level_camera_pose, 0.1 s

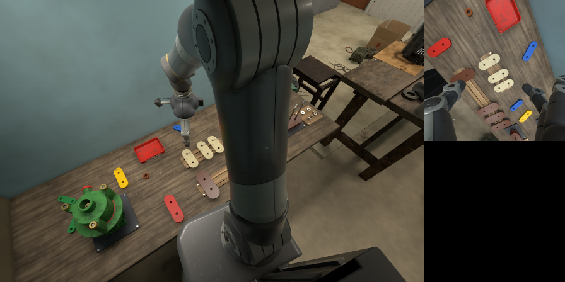R -94 620 507, 1 100 1, 0 -1 100, 122, tips 0 -74 176, 30 123 158, 0 72 178, -30 125 157. Base. Head -23 55. Camera 852, 0 82 58, 100 0 0
R477655377501600501500499600122t500500500i500500500m500500500r500500500 B500500500 E500500

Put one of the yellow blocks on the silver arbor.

R463661372500600500490499600123i500502498
